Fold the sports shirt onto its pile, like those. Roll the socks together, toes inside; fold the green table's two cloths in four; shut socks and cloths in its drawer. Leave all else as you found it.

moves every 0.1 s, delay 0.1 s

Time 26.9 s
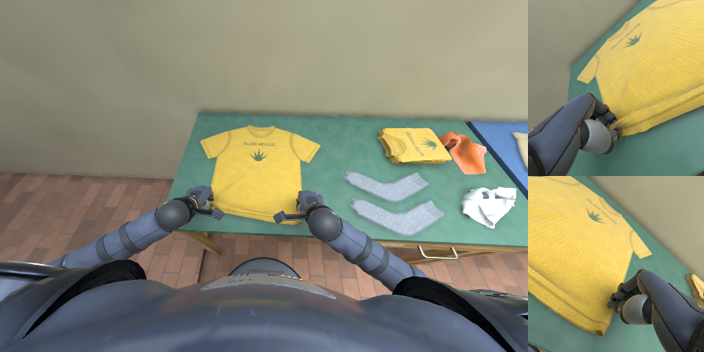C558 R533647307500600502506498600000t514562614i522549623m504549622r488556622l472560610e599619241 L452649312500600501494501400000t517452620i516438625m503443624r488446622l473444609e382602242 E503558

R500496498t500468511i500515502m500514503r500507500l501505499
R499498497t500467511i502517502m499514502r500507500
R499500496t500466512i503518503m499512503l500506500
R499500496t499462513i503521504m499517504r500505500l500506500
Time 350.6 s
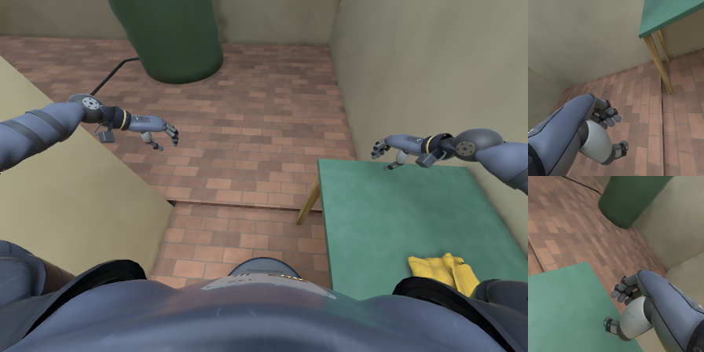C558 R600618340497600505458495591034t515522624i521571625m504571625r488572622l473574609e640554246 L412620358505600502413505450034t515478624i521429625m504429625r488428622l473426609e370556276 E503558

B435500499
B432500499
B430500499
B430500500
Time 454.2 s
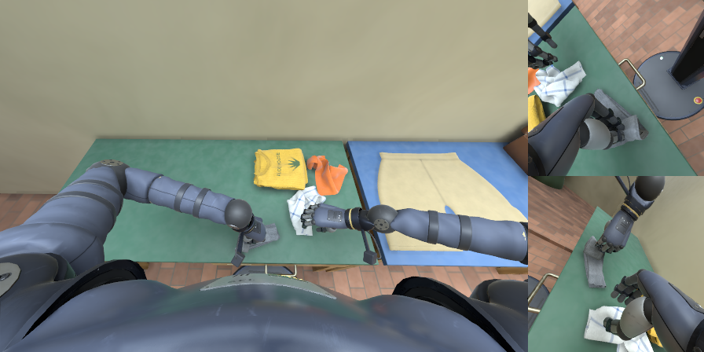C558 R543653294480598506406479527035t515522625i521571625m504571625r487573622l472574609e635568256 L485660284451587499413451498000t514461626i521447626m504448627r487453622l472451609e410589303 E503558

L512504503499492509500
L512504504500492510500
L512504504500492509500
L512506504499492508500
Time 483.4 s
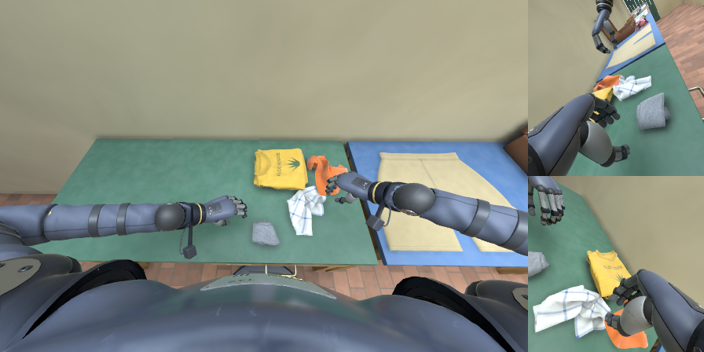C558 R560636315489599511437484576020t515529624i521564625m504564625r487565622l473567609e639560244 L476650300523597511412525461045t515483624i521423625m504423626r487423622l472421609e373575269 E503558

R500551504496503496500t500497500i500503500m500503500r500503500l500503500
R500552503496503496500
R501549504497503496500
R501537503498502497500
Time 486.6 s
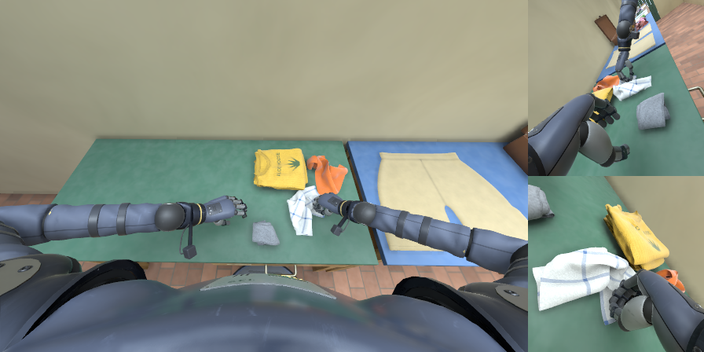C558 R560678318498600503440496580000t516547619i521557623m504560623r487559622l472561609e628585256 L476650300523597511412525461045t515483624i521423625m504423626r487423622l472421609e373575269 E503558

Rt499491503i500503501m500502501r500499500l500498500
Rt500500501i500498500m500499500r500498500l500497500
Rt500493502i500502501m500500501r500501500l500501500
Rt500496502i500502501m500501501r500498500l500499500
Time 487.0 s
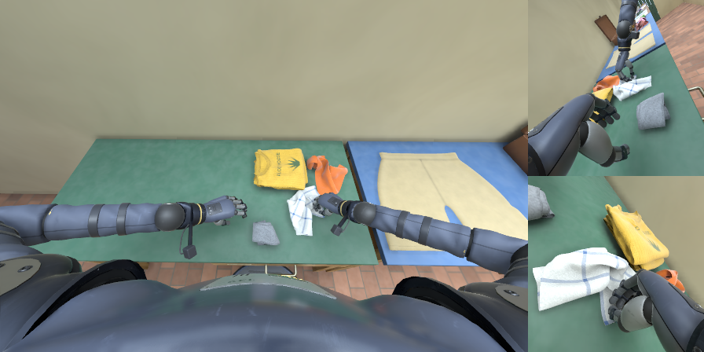C558 R560678318498600503440496580001t516542622i521557624m504559624r487558622l472559609e628585256 L476649300523597511412526461045t515483624i521423625m504423626r487423622l472421609e373575270 E503558

Rt500504499i500498500m500499500r500498500l500498500
Rt501513495i500493498m500497499r500497500
Rt502515494i500492497m500496498
Rt502512495i499493497m500496499r500498500l500499500
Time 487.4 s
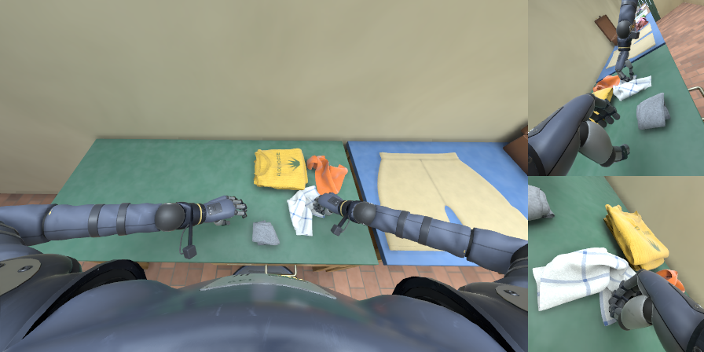C558 R560678318498600503440496580000t515546621i521556624m504557624r487556622l472558609e628585256 L476650300523597511412525461045t515483624i521423625m504423626r487423622l472421609e373575270 E503558

Rt502510496l500499500
Rt500490504i500501501m500501502r500501500l500501500
Rt500495502m500502501r500499500l500499500
Rt501504499i500496499m500499500
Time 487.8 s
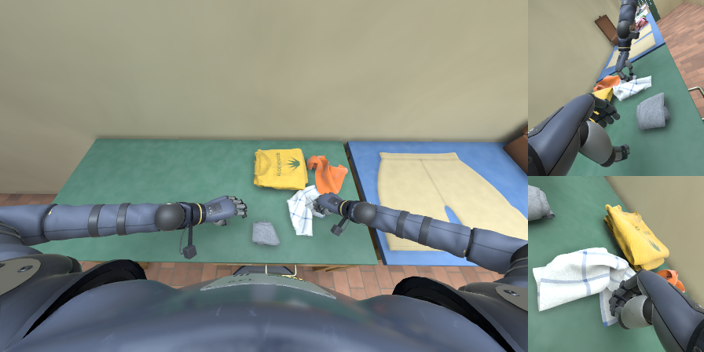C558 R560678318498600503440496580000t515545622i521556624m504555624r487555622l472557609e628585256 L476649300523597511412526461045t515483624i521423625m504423626r487423622l472421609e373575270 E503558

Rt500496502i500502501m500501501r500499500
Rt501503499i500499499m500499500r500499500l500498500
Rt500493502i500500501m500501501r500503500l500502500
Rt500499502i500498501m500497501r500494500l500495500
Rl501494500
Ri500497501m500496501l501494500
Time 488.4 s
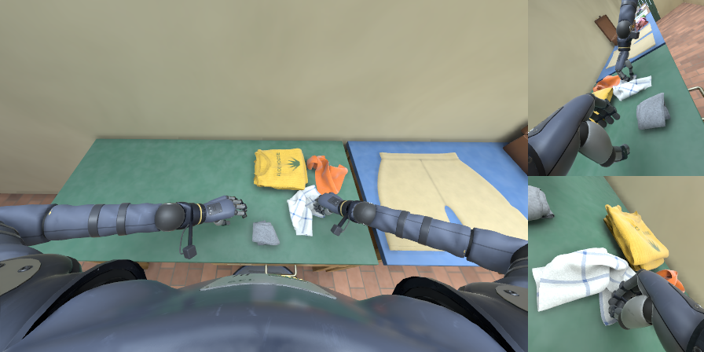C558 R560677318498600503440496580000t515543623i521555625m504554625r487554622l472556609e628585256 L476650300523597511412526461045t515483624i521423625m504423626r487423622l472421609e373575270 E503558

Rt500503501i500495500m500495500r500496499l501496500
Ri500494499m500495500
Rm500499500
Rt501510496i499489496m501495498
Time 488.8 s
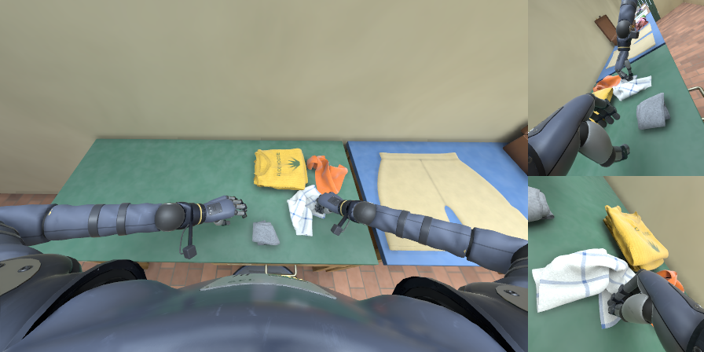C558 R560677318498600503440496580000t515545625i521554627m504550626r487547621l473549610e628585256 L476650300523597511412526461045t515483624i521423625m504423626r487423622l472421609e373575270 E503558

Rt502519493i498486495m501494497
Rt503524490i498483494m501492497
hold
hold
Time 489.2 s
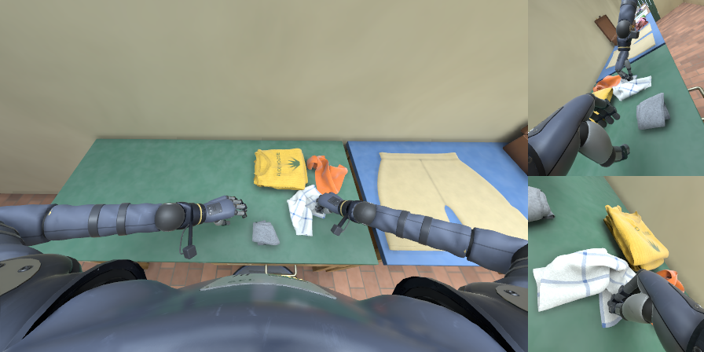C558 R560677318498600503440496580000t514546625i520553626m504548625r487547621l473549610e628585256 L476649300523597511412526461045t515483624i521423625m504423626r487423622l472421609e373575270 E503558

hold
hold
R501498499
R502492498
R501487499i499483493m500494496
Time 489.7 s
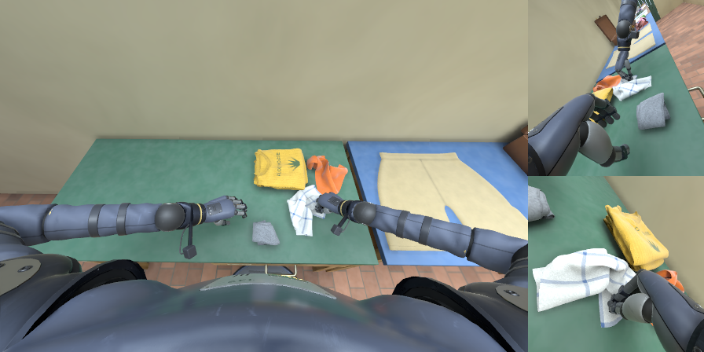C558 R560677318498600503440497580000t514547625i521553626m505547626r487547621l473549610e628585256 L476650300523597511412526461045t515483624i521423625m504423626r487423622l472421609e373575270 E503558

R500486499
R500486498
R500486498t503522491m501494497
R501486499t500495500i496500499m500503500r500504500l500504500
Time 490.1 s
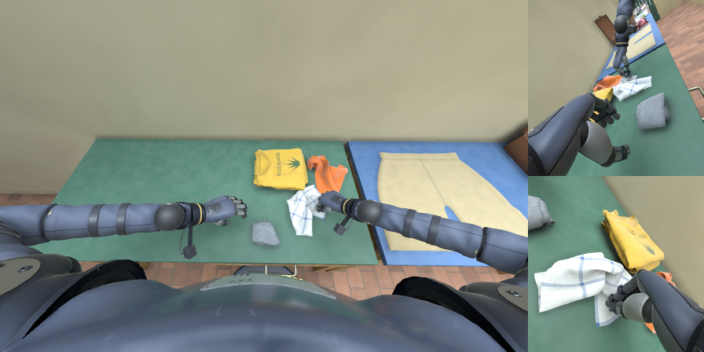C558 R561671317498600503440497580000t515549624i525550626m504547625r487547621l473549610e630582255 L476649300523597511412525461045t515483624i521423625m504423626r487423622l472421609e373575269 E503558

R501488499
R500493499m500503500
Rt501501499i498495498m500501500
Rt501501499i499496499
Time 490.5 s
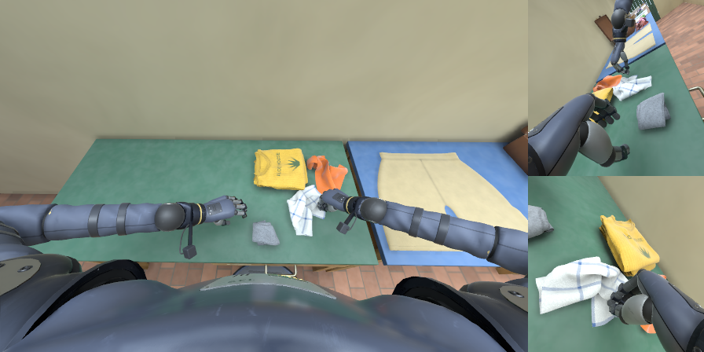C558 R561667316498600503440497580000t514546623i522553626m504549625r487550621l473552610e632579254 L476649300523597511412525461045t515483624i521423625m504423626r487423622l472421609e372575269 E503558

Ri500496499
Rt500500499
Rm499502501
Rt500499500i500498499m499503501r500501500l500501500
R501502498501502501500t500495500i500501500m499506501r500504500l500503500
R501504497501503501500t500487501i501508500m499511501r500509500l500505500
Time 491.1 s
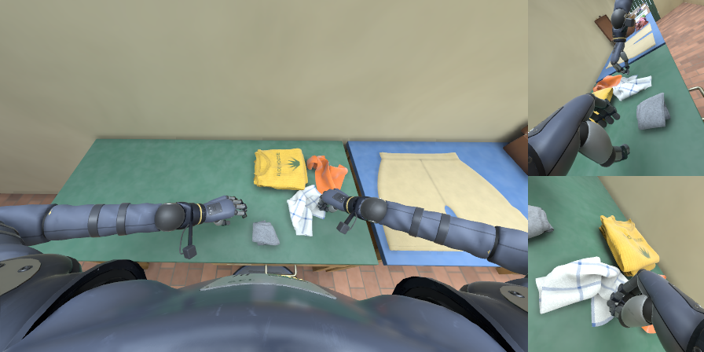C558 R561667316498600503440496580000t514546622i523553626m503549625r487551621l473553610e632579254 L476649300523597511412525461045t515483624i521423625m504423626r487423622l472421609e373575269 E503558

R501504497501503501500t500486501i500511501m499511501r500509500l500509500
R501504498501503500500t500489501i499509500m500508501r500508500l499508500
R501504497501503500500t500493501i499506500m501506501r500506500l500508500
R501504497501503501500t500493501i499505500m501507500r500507500l500508500
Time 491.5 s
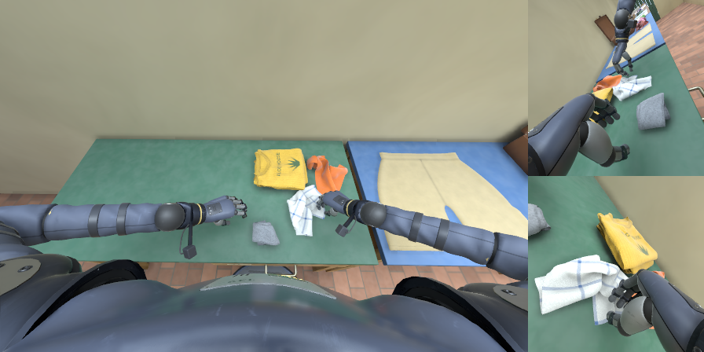C558 R561669315497600504444495583015t514532624i522562626m502561626r487561621l472562610e632580252 L476649300523597511412525461045t515483624i521423625m504423626r487423622l472421609e372575269 E503558

R501504497501503501500i500504500
R501504497501504501500t501494500i500506499m500506499r500506500l500507500
R501504497501504500500
R501504497501503500500t501495500i499505500m501505500r500506500l500506500
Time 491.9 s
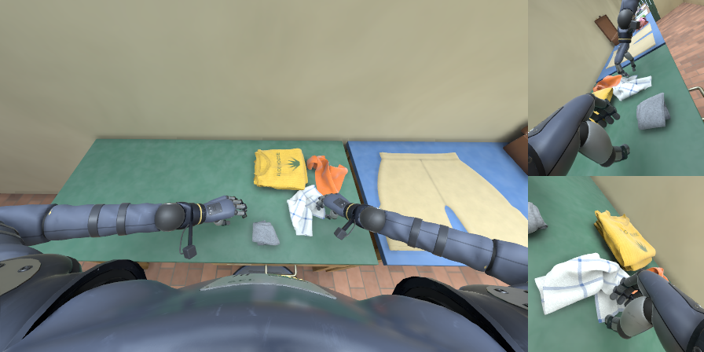C558 R562670314496600506449493586028t514525624i522568625m503568625r487568621l472570610e631582249 L476649300523597511412525461045t515483624i521423625m504423626r487423622l472421609e373575269 E503558

R501504497501503501500e500502497
R501506498i499502500
R501509499
R500511499
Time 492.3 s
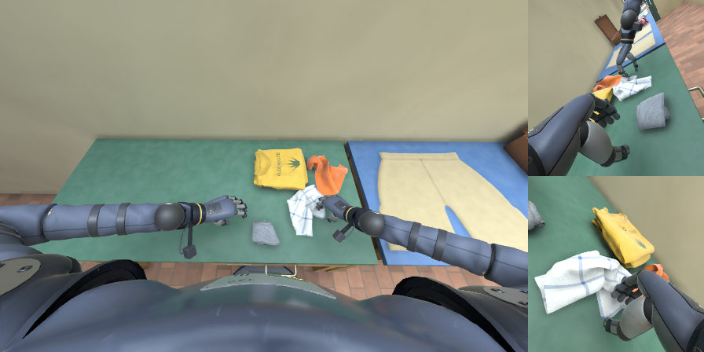C558 R562672313496600507452491587035t515522624i521572625m504572626r487573621l472575610e631584247 L476649300523597511412525461045t515483624i521423625m504423626r487423622l472421609e372575269 E503558

R499511500
R500509500
R500506500
R500504500
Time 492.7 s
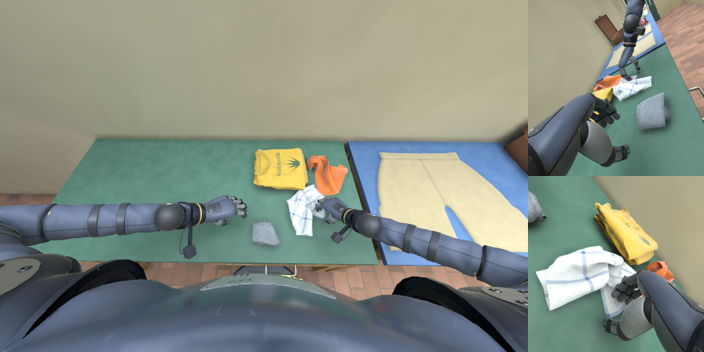C558 R562676313495600507452491587036t515521624i521572625m504572626r487573621l472575610e630586247 L476649300523597511412525461045t515483624i521423625m504423626r487423622l472421609e372575269 E503558

R500504500
R500505500
hold
hold
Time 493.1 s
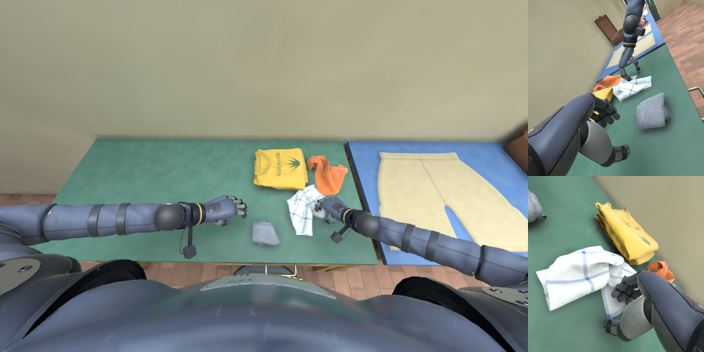C558 R562677313496600507451491587036t514521624i521572625m504572626r487573621l472575610e629587248 L476649300523597511412526461045t515483624i521423625m504423626r487423622l472421609e373575270 E503558

Rt501503500i500499500m500499500r501494500l500494500
Rt501509499i500496499m500497499
Rt502514498i500493499m500496499
Rt502521495i500490498m500494498r500498500
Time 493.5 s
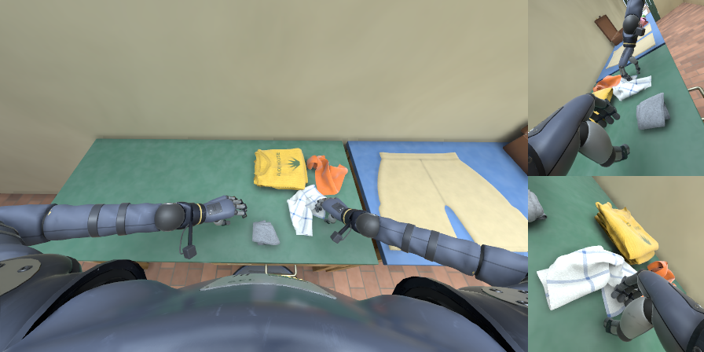C558 R562677313496600507452492587033t514522624i521570625m504570625r488568621l472570610e629587248 L476649300523597511412526461045t515483624i521423625m504423626r487423622l472421609e373575270 E503558

Rt502520495i500492499m500495499r500498500l500498500
Rt501513496i500493498m500495499r500496500l500497500
Rt499485504i500507502m500503501r500502500l500502500
Rt499482505i500510502m500505502
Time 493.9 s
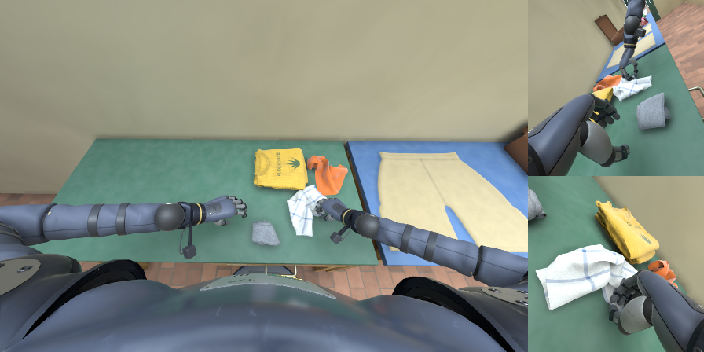C558 R562678313495600507452492587004t516543619i521560623m504564624r488565621l472567610e629587247 L476649300523597511412525461045t515483624i521423625m504423626r487423622l472421609e372575269 E503558

Ri500509502m500506502
Rt499488503i500503501m500502501r500502500
Rt499496502i500499500m500499500r500495500l500495500
Rt500502500i500496499m500497499
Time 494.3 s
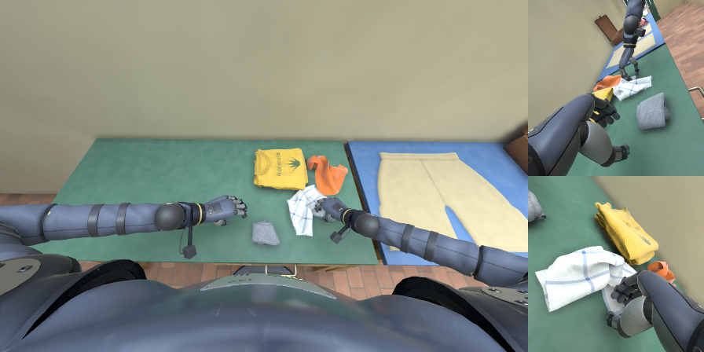C558 R562677314495600508452491587024t516531623i521570626m504570626r488569621l472571610e629587247 L476649300523597511412526461045t515483624i521423625m504423626r487423622l472421609e373575269 E503558

Rt500509498i500493498m500496498
Rt501515495i500490497m500495498
Rt501515495i500491498m500495499
Rr500499500l500499500
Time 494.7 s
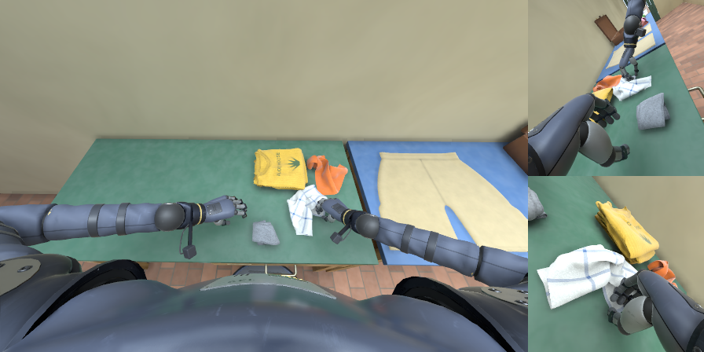C558 R562678313496600507452492587007t516542620i521561623m504565624r488564621l472566610e629587247 L476649300523597511412525461045t515483624i521423625m504423626r487423622l472421609e372575270 E503558

Rt500500501i500499501r500498500l500498500
Rt500499501i500499500m500499500r500497500l500497500
Rm500498500
Rt500503499i500497499m500497500r500498500l500498500
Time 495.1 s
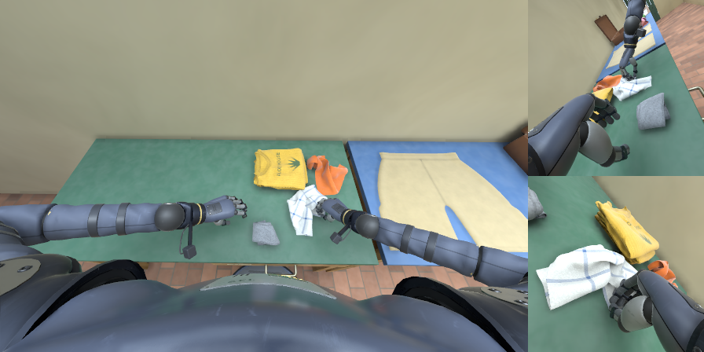C558 R562678313495600507452491587000t516545620i521558623m504562624r488561621l472563610e629588247 L476649300523597511412525461045t515483624i521423625m504423626r487423622l472421609e373575270 E503558

Rt501506498i500496499m500497500
Rt499488505i500502503m500499502
Rt499488505i500506503m500503502r500499500l500499500
Rt500496502i500502501m500501501r500498500l500498500
Rt499496501r500496500l501496500
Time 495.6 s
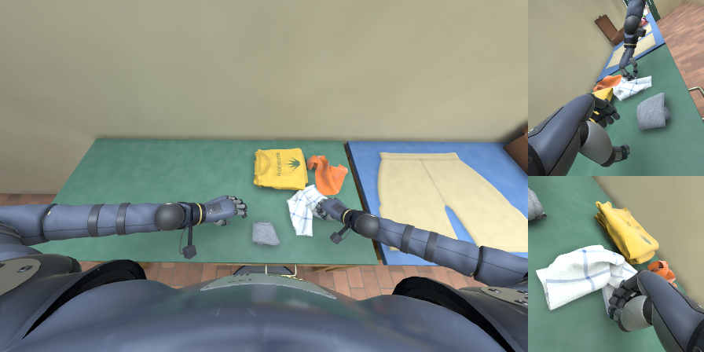C558 R562677313495600508452491587003t516541622i521559625m504560625r488560621l472562610e629587247 L476649300523597511412525461045t515483624i521423625m504423626r487423622l472421609e373575269 E503558

Rt500501500i500496499m500497499
Rt501508498i500493498m500496499r500497500
Rt501515494i500490497m500495498
hold
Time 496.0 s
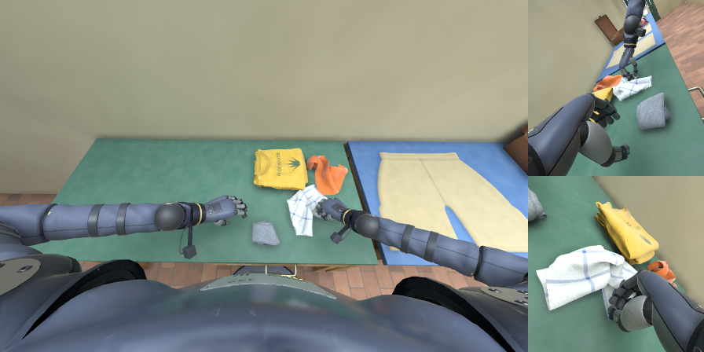C558 R562677313495600507452491587001t516542622i521557624m504559624r488556621l473558610e629587247 L476649300523597511412525461045t515483624i521423625m504423626r487423622l472421609e373575270 E503558

Rm500497499r500499500l500499500
Ri499493498
Rl500499500
Rt500493504i500499501m500499502r500496500l500494500
Rt500494504i500499501
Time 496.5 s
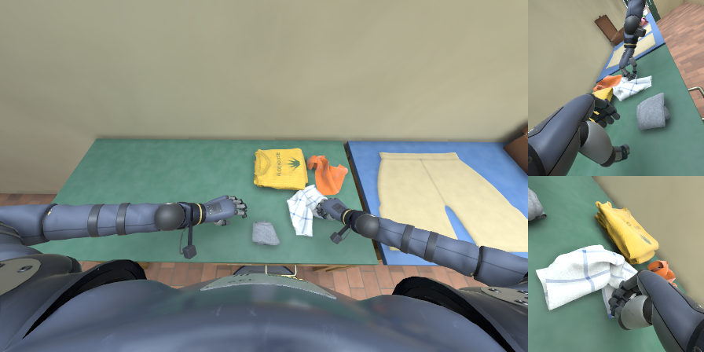C558 R562677313495600508452491587000t515547620i521555624m504555623r488554621l473557610e629587247 L476649300523597511412525461045t515483624i521423625m504423626r487423622l472421609e373575270 E503558

Ri500498501m500498502r500496500l500494499
Rt500499502i500496501m500496501r500495500l500496499
Rt500500502i500495500m500495500
Rt500502501i500493499m500495500
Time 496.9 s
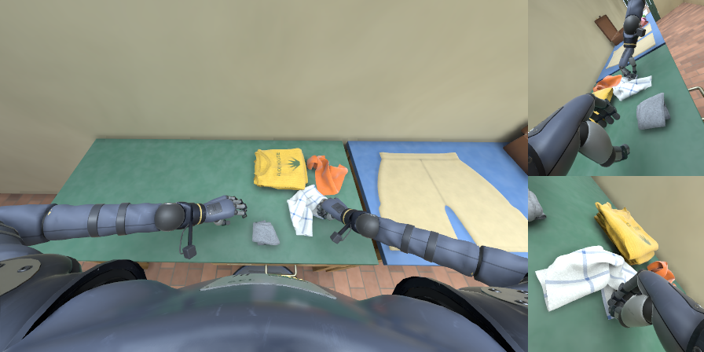C558 R562677313495600508452491587000t514544624i521554626m504553626r488549622l472550609e629587247 L476649300523597511412526461045t515483624i521423625m504423626r487423622l472421609e373575270 E503558

Rt501503501i500493498m500494500
Rt501505498i499492498m500497499
Rt502514494i498486495m500494497
Rt503524490i497482493m501493496
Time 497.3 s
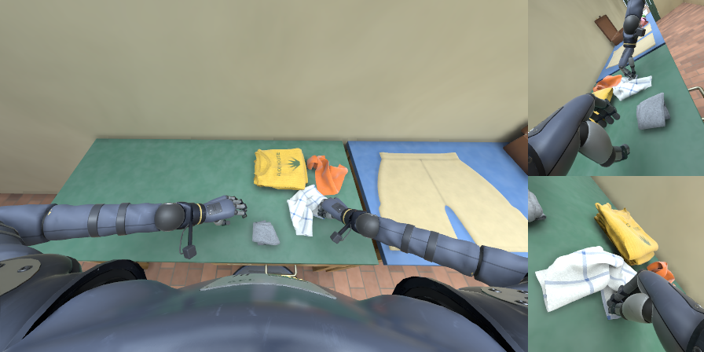C558 R562677313495600508452491587000t514545625i522553626m504549626r488547621l472549609e629587247 L476649300523597511412526461045t515483624i521423625m504423626r487423622l472421609e373575270 E503558

hold
Rt503522491
Ri494487494m500494497
hold
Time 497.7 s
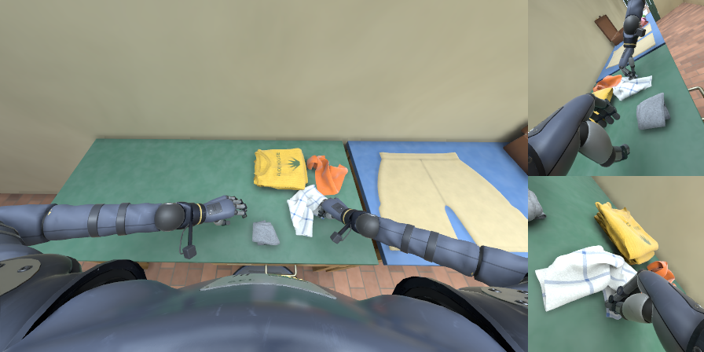C558 R562677313496600508452491587000t515549624i525548625m505547625r488547621l472549609e629587247 L476649300523597511412525461045t515483624i521423625m504423626r487423622l472421609e373575269 E503558

Ri496487494
Ri501484494
hold
hold
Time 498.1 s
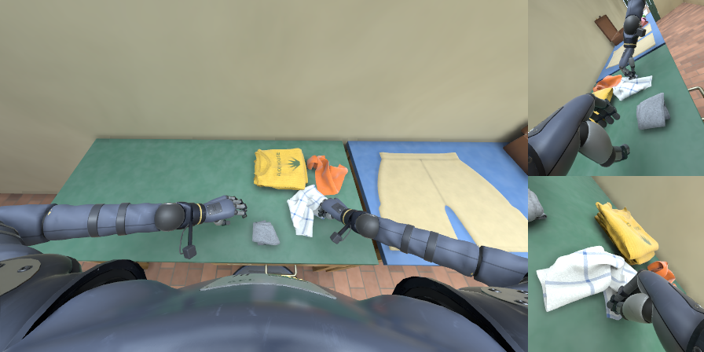C558 R562677313495600508452491587000t512549623i521550625m503547625r488547621l472549609e629587247 L476649300523597511412526461045t515483624i521423625m504423626r487423622l472421609e373575270 E503558

hold
R502497500
R502491500
R500487500
R499486499
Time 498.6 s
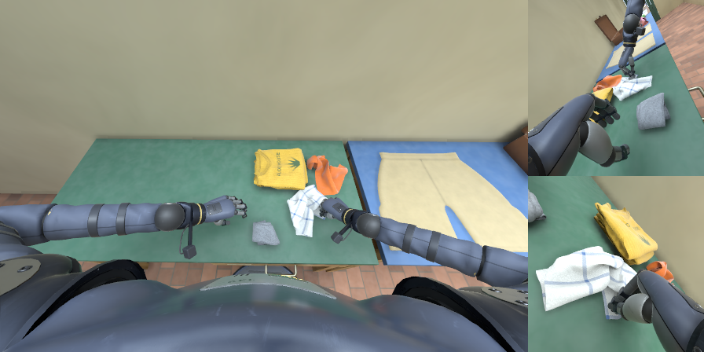C558 R562675313496600508452491587000t511549623i519549625m503548625r488547621l472549609e630586247 L476649300523597511412525461045t515483624i521423625m504423626r487423622l472421609e372575269 E503558

R500486499
R500487500t504496501i502500500m501502500r500504500l500502500
R500492501t504494501i502501500l500504500
Rm501502500
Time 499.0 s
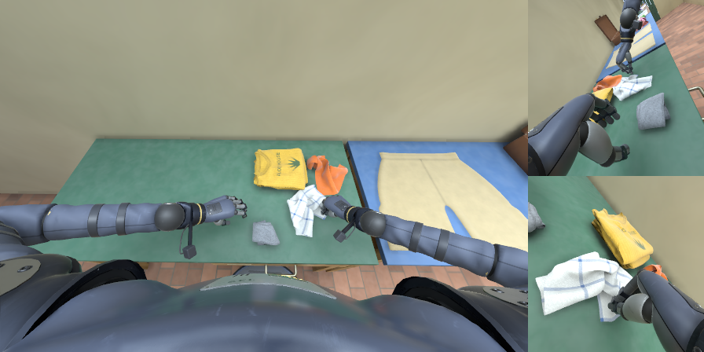C558 R562670313495600507452491587000t512549623i519549625m503548625r488547621l472549609e632583247 L476649300523597511412525461045t515483624i521423625m504423626r487423622l472421609e373575270 E503558

Rt502497500i500497499
Ri500497499
Rt501497500i500498500m499502501
hold
Rt500497500i500499500
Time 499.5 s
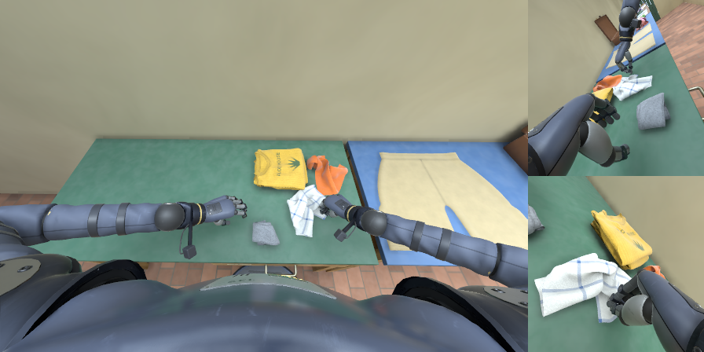C558 R562669313496600507452491587000t514548622i522552626m503548625r488551621l472553609e632582247 L476649300523597511412525461045t515483624i521423625m504423626r487423622l472421609e372575269 E503558

Rt500497500
Rm499503501
Rt500497500
Rm499503502
Ri501501500
Rt499497500m498504502
R499501500499497499500t499494500i501505501m499505501r500502500l500502500
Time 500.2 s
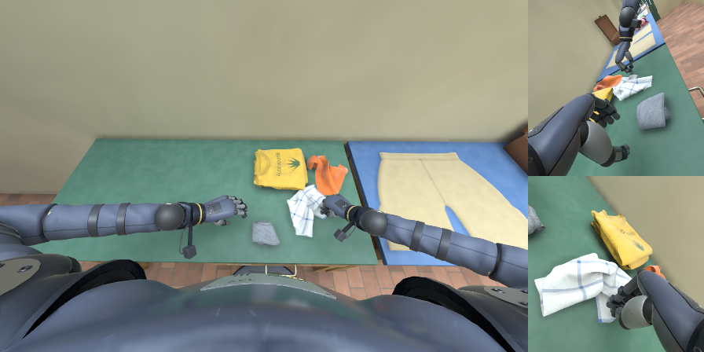C558 R562669313495600507452491587000t513546621i523550625m502550626r488551622l472553609e632582247 L476649300523597511412525461045t515483624i521423625m504423626r487423622l472421609e372575269 E503558

R498502501498494498500t500489501i501510502m499508501r500505500l500506500
R498503502498493498500t501486501i502513502m500511501l501507500
R499503501498493499500t501490502i501514503m500508501r500505500l499507500
R499502501498493499500t501493501i500509500m500508500r500505500l500507500
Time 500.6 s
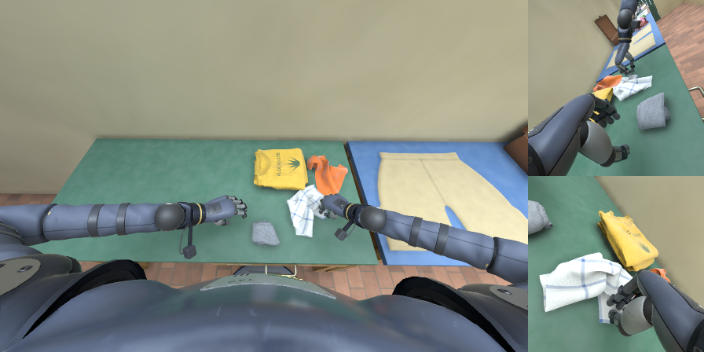C558 R561670313497600505445495583008t512534622i523555627m501559627r488555621l473559609e632581250 L476649300523597511412525461045t515483624i521423625m504423626r487423622l472421609e372575269 E503558

R499502501498494499500t501495501i500510500r500508500l500507500
R498502501499494499500i499510499m501504499r500508500l500506500
R497502501499493499500t501496501i499506499m501503500r500507500l500505500
R498502501498493498500t501497501i499504499m501503500r500506500l500504500
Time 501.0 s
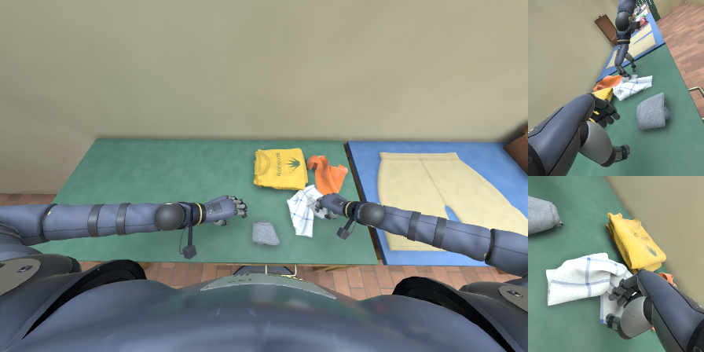C558 R561671314498600502437497577023t513528623i523567627m502566626r488564621l472567609e631580254 L476649300523597511412525461045t515483624i521423625m504423626r487423622l472421609e372575269 E503558

R498502501498494498500t501495501i499503499m501505500r500506500l500506500
R498502501498494499500m501504499
R498503501498494499500
R500506501t501499500m501500499
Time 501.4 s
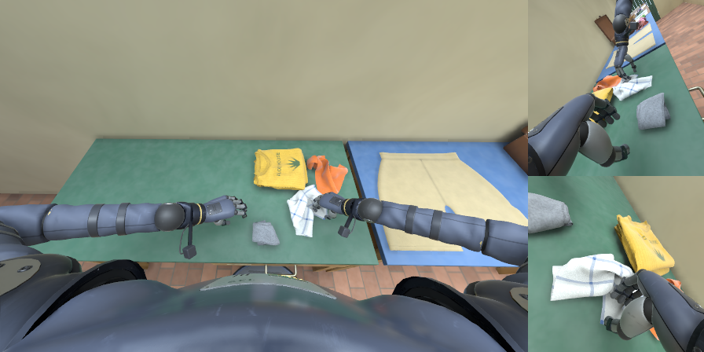C558 R560672314501600499430501571032t514523624i522570626m503570626r488570621l472573609e631578259 L476649300523597511412525461045t515483624i521423625m504423626r487423622l472421609e372575269 E503558

R500508500t501500500
R500508499
R500507500
R500506500
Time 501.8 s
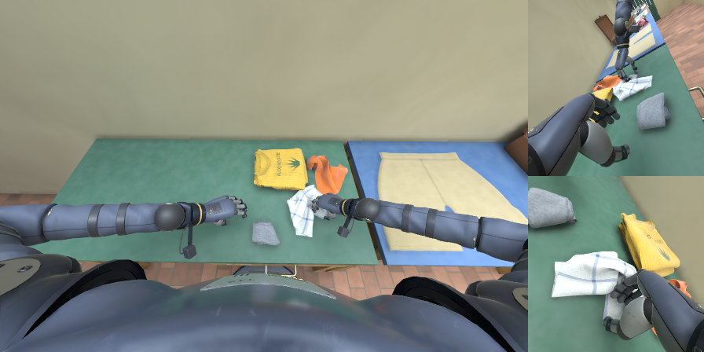C558 R560675314501600499428502570032t515523624i522571626m504570625r488571621l472573609e630579261 L476649300523597511412525461045t515483624i521423625m504423626r487423622l472421609e372575269 E503558

R500504500
R500503500
R500502500
Ri499500499
